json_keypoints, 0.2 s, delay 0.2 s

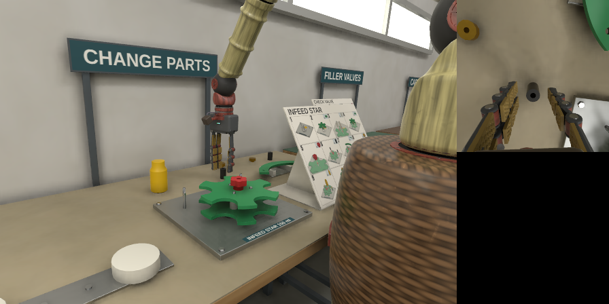R 590 -311 869, -1 0 -100, -97 25 1, 48. Base. Camera 182 525 1140, 41 -88 -23, -90 -43 2
{"arm": {"points": [590.3, -311.5, 989.5, 622.3, -319.6, 869.2, 556.9, -302.7, 869.7]}, "base": [0.0, 0.0, 0.000]}

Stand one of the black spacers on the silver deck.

{"arm": {"points": [590.5, -311.3, 973.1, 612.1, -316.6, 852.9, 567.0, -305.0, 853.3]}, "base": [0.2, 0.0, 0.000]}
